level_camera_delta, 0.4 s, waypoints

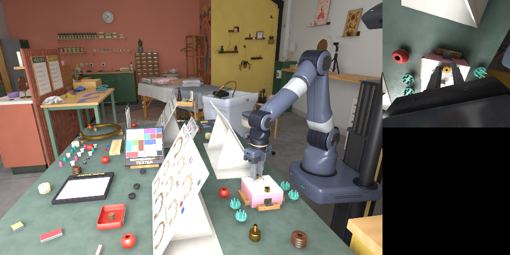R 245 476 826, 0 100 0, 80 0 60, 26. Base. Camera 547, -1 31 95, 100 3 0

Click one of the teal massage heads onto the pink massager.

R487474475500465500500
